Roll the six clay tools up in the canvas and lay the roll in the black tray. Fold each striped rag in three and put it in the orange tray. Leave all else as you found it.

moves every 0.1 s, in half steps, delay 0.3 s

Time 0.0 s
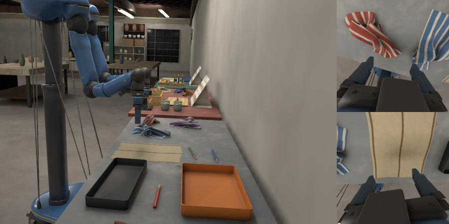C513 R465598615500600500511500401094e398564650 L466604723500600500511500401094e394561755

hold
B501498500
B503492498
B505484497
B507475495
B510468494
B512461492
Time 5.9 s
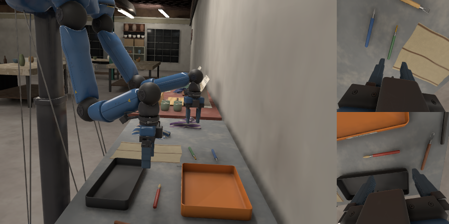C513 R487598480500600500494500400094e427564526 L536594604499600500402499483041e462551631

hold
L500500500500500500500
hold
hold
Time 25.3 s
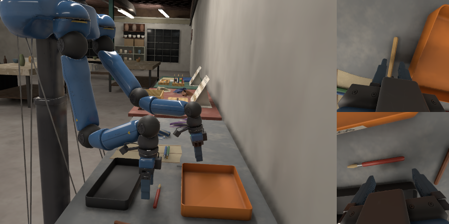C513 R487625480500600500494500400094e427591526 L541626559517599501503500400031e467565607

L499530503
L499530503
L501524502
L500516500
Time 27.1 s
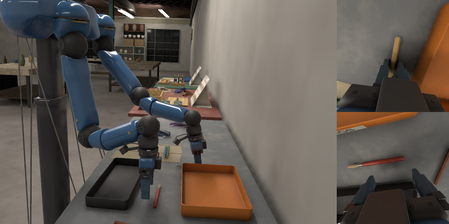C513 R487625480500600500494500400094e427591526 L541636560517599501503500400019e468564607

L501500502500500500496
hold
L500500500500500500497
hold
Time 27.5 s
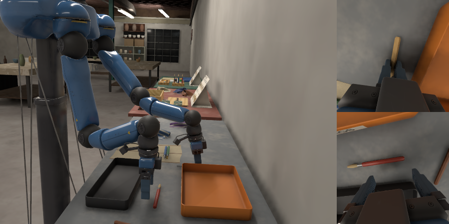C513 R487625480500600500494500400094e427591526 L541636560517599501503500400012e468564607

L498500501500500500497
hold
L500500500
hold
hold
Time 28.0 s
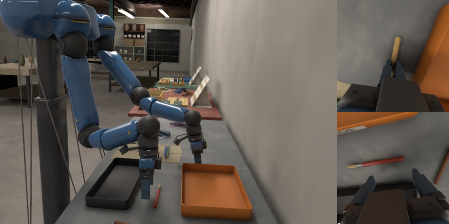C513 R487625480500600500494500400094e427591526 L541636560517599500503500400012e468564607

L500484500502506499500
L500468500503512496500
L496460505503520496500
L488460511504526498500
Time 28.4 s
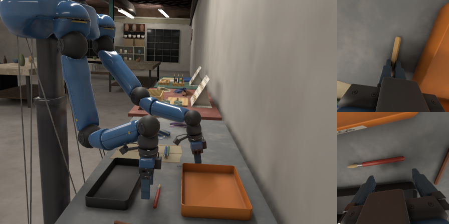C513 R487625480500600500494500400094e427591526 L541635560517599501502500400012e468564607

L481470520504530498500
L475484525503530496500
L473492529504530495500
L471496530505532497500
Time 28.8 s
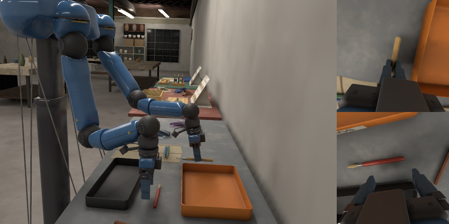C513 R487625480500600500494500400094e427591526 L540627561519598500485503401012e465568609

L471498530505532497500
L471498530504530495500
L471498530504530495500
L471498530503530496500
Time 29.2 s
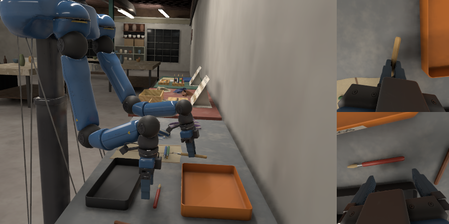C513 R487625480500600500494500400094e427591526 L533625568522598497462506408012e458576616

L471500530504530498500
L469500531505530497500
L470498528504532495500
L470498528504532495500
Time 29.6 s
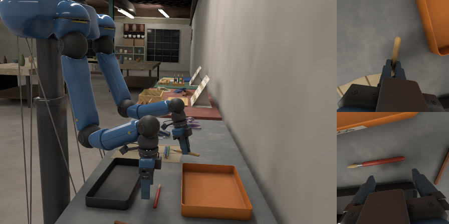C513 R487625480500600500494500400094e427591526 L527625574524597494442510420012e450583622

L468498529505530497500
L469498531504530498500
L471498530503530496500
L471498530504530495500
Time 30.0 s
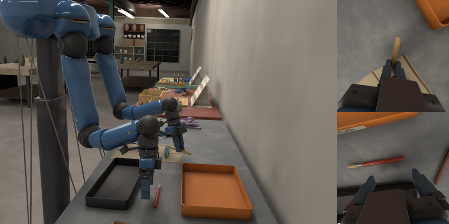C513 R487625480500600500494500400094e427591526 L520624581526596492424515437012e442588629

L470498528504532495500
L470498528505532497500
L469500531505530497500
L469500531503530496500
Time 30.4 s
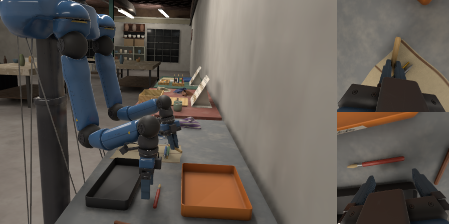C513 R487625480500600500494500400094e427591526 L513624587526596488412519457012e434591635

L468498529503530496500
L470500528505530497500
L470504528505530497500
L473510526503528496500
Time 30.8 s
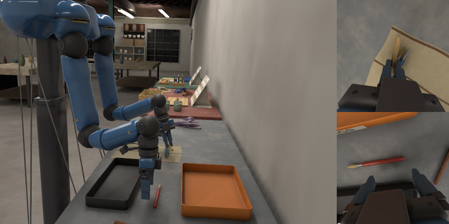C513 R487625480500600500494500400094e427591526 L506624594526595484405522480012e427593641

L479522521503520496500
L486532512502512499500
L492534507502506499500
L499528503
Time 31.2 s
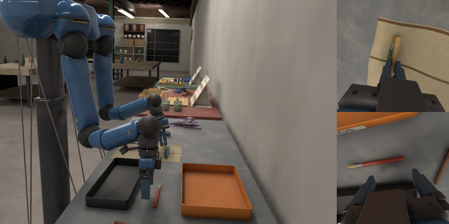C513 R487625480500600500494500400094e427591526 L500625600525595482403525501012e419594645

L500514500500500500500
L500504500500500500510
hold
hold
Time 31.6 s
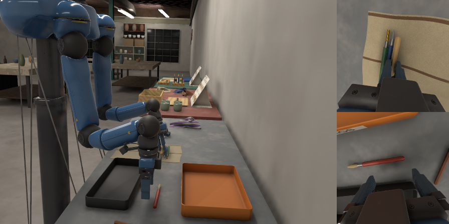C513 R487625480500600500494500400094e427591526 L499632601525595482404526506012e415594647

hold
hold
hold
L500484500
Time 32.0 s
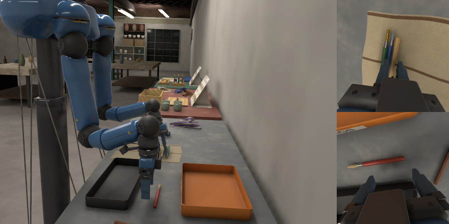C513 R487625480500600500494500400094e427591526 L499632601525595482404526506022e415594648

L501466502
L504450511501500502500
L511444524502500504504
L520458544504498503500
L529478564506498503508
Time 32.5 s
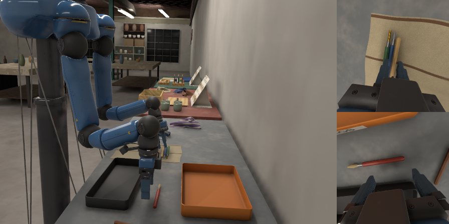C513 R487625480500600500494500400094e427591526 L499627602524595482404526506022e416594647

L532490574508498502500
L533498576508498502503
L533500576508498502500
L533498576509498504503
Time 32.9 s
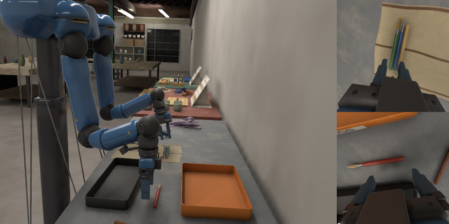C513 R487625480500600500494500400094e427591526 L504619613523596485403524506030e420594646

L533498576509498504500
L532498574508498502503
L531498572508498502500
L529498569508498502500
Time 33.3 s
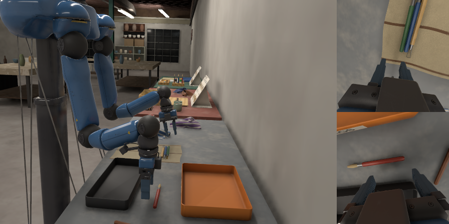C513 R487625480500600500494500400094e427591526 L511619630520598491402521506036e426594646

L526498559506500503500
L520498548505500502503
L515498535
L511498524503498501500
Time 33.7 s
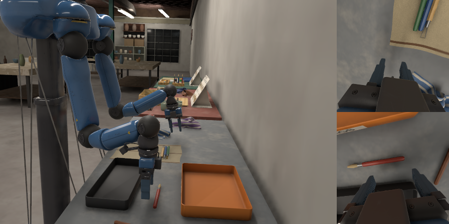C513 R487625480500600500494500400094e427591526 L518619646518598497402518506039e433592648

L505498513
hold
hold
hold
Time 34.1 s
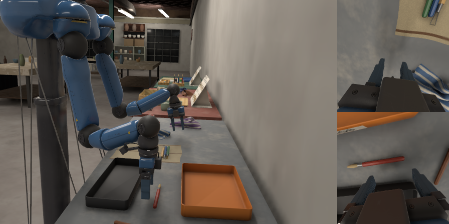C513 R487625480500600500494500400094e427591526 L521619653517599499402517506042e437591649

R500500500500494500500
R503500501500486500493 L500500500
R505500504499480498500
R505500504499474498488
R505500504499470498500
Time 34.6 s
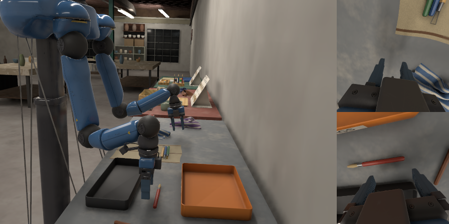C513 R487625480500600500496500400094e427591526 L521619653517599499402517505042e437591649

R505502504497468499494
R506502506497466499500
R507500505499466498495
R507500505500468500500
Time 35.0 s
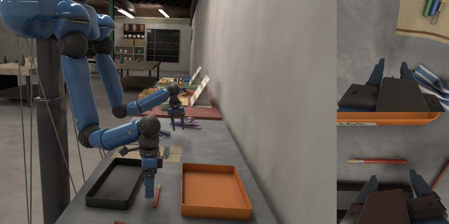C513 R488625481501600499515499401082e427591526 L521619653517599499402517505042e437591649

R506502506500468500495
R505502504499468498500
R505500504499468498495
R506500506499468498500
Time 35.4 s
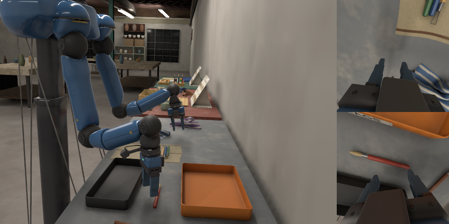C513 R490626482502600499540498408072e427591527 L521619653517599499402517505042e437591649

R507502505499468498495
R506502503497468499500
R506500503497468499494
R506500506499468498500
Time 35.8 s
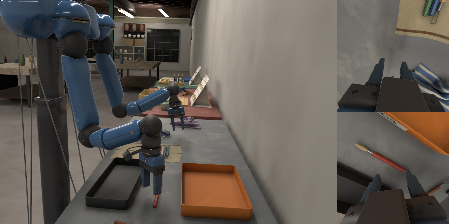C513 R491626483503600499562497421062e426591527 L521619653517599499402517505042e437591649

R506502506499468498495
R505502504499468498500
R505500504499468498495
R506500506500468500500
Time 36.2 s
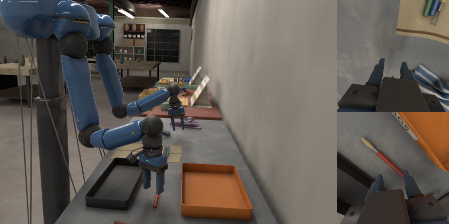C513 R492626484504600498579495439051e426592528 L521619653517599499402517505042e437591649

R506500506500468500496
R506500503497470499500
R505502504497472499496
R505502504499474498500
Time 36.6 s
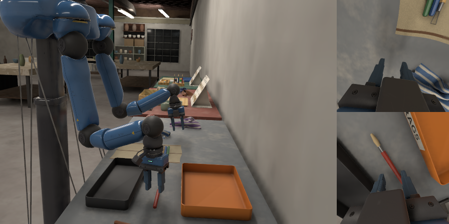C513 R494627485506600499592494461041e427592528 L521619653517599499402517505042e437591649

R505500504499478498500
R504500503500484500500
R501500502500490500500
hold
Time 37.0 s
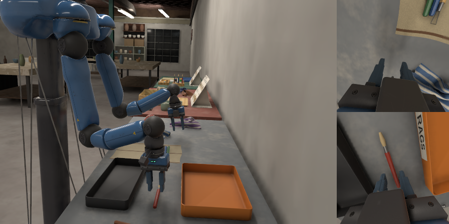C513 R495627486506600499598493482033e427592528 L521619653517599499402517505042e437591649

hold
hold
R500506500
R500514500
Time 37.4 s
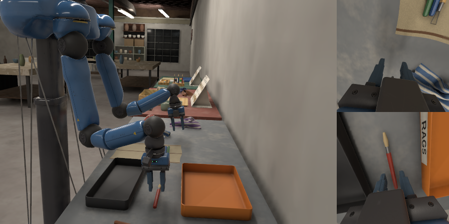C513 R495627487507600499599493491033e427592528 L521619653517599499402517505042e437591649

R501522502
R503528501
R503526501
R500520500
R500514500
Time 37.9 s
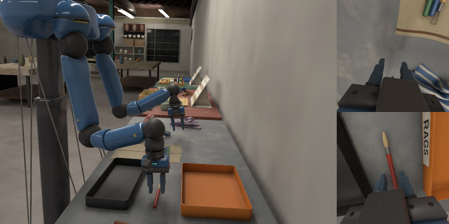C513 R495630487507600499599493491033e426592529 L521619653517599499402517505042e437591649

R500510500
R500506500
hold
hold
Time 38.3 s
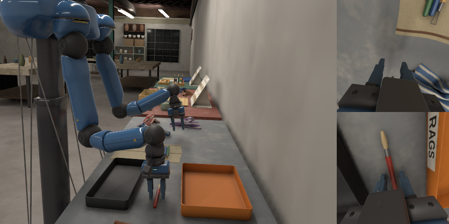C513 R496635487507600499599493491033e426592529 L521619653517599499402517505042e437591649

R498500501500500500496
hold
hold
R500500500500500500496
hold
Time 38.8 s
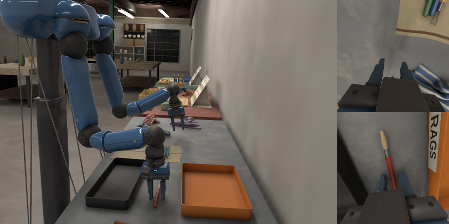C513 R496636487507600499599493491033e425592529 L521619653517599499402517505042e437591649

R500500500500500500496
hold
R500498500500500500496
hold
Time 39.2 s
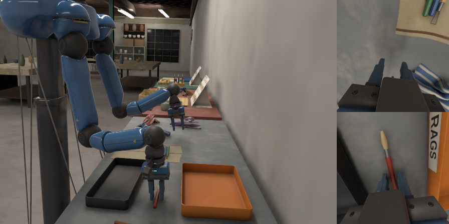C513 R496636487507600499599493491021e425592529 L521619653517599499402517505042e437591649

R500500500500500500496
hold
R500500500500500500496
hold
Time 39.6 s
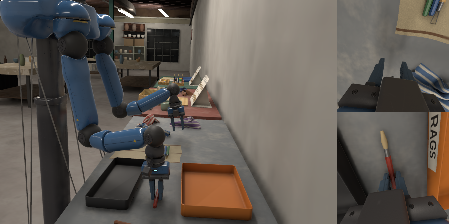C513 R496636487507600499599493491014e425592529 L521619653517599499402517505042e437591649

hold
hold
R500498500500500500497
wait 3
R500482500
R499464503501500497500
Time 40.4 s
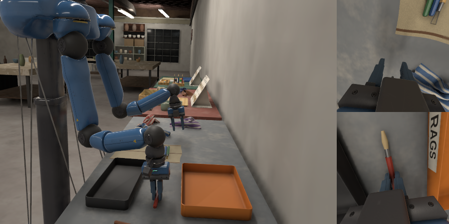C513 R496636487507600499599493491012e425592529 L521619653517599499402517505042e437591649

R502448515500498496500
R500444532500498496500
R500460557500500496500
R500484578500500496500
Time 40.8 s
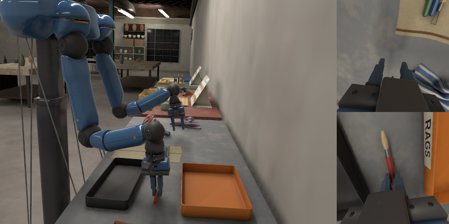C513 R496630487508600500599492491012e426592529 L521619653517599499402517505042e437591649

R498496588500500496500
R499498590500500496500
R499500590500498496500
R501502589502498495500
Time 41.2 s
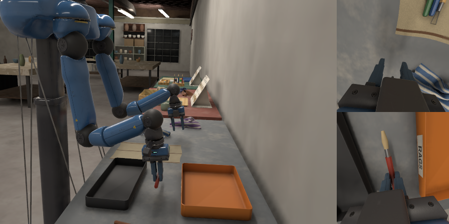C513 R496623501512599499599488492012e422593533 L521619653517599499402517505042e437591649

R501500589
R498500588500500496500
R498500588500500496500
R501500589502498495500
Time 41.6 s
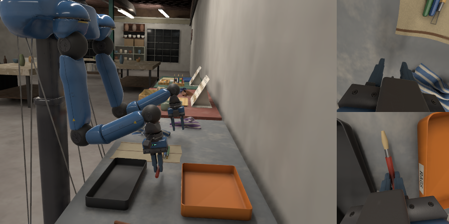C513 R496623521515599499599485492012e415594539 L521619653517599499402517505042e437591649

R501500589502498495500
R499500590502500495500
R501500589
R501500589501498497500
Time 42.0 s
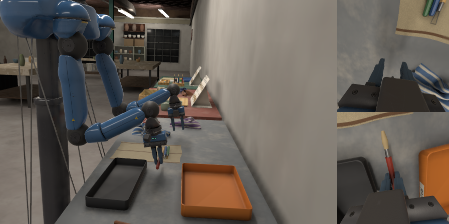C513 R496623541519598498598481493012e410594540 L521619653517599499402517505042e437591649

R501500589502498495500
R499500590502500495500
R499500590500500496500
R501500589500498496500
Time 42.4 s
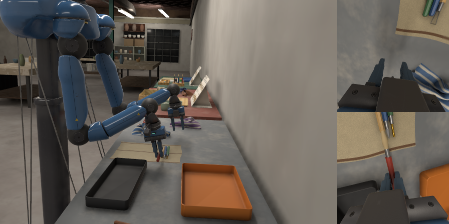C513 R496624561522598498597478494012e411594541 L521619653517599499402517505042e437591649

R501500589502498495500
R500500587
R499502585501500497500
R499508576500500496500
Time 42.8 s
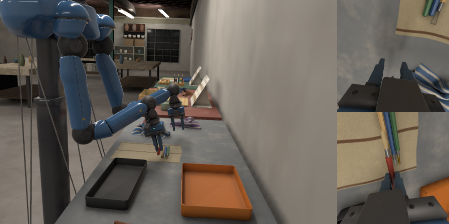C513 R495624581526597498596474494012e415594544 L521619653517599499402517505042e437591649

R500522555
R500536530501498497500
R500536512
R499528503
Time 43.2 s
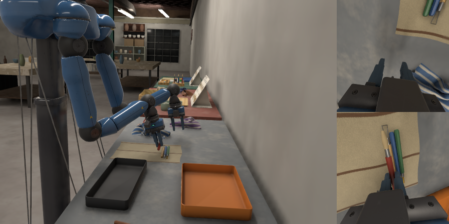C513 R495625599529596497596471494012e420593550 L521619653517599499402517505042e437591649

R500514500
R500502500503500501510
hold
R499500498500500500500
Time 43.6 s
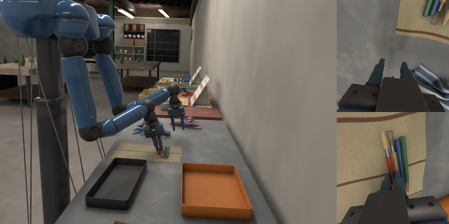C513 R495632601529596498595471495012e420593551 L521619653517599499402517505042e437591649

R499500498
hold
hold
hold
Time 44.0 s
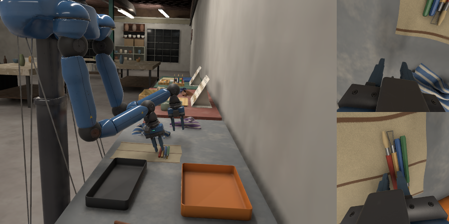C513 R495633601529596499595471494022e419593551 L521619653517599499402517505042e437591649

R500480500
R501460497500502500500
R501446481500508500500
R500442459503514501500
